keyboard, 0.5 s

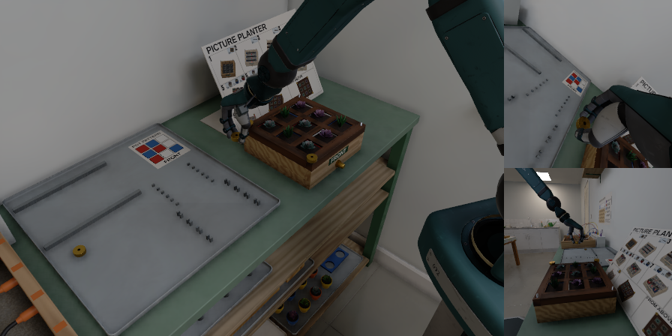R -41 554 775, 0 100 -1, -66 0 75, 19, tips 15 29 124, 24 63 126, 6 63 125. Base. Camera 730, -1 65 76, 100 1 0

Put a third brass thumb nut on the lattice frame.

> d61 f1 w109 e11 x15
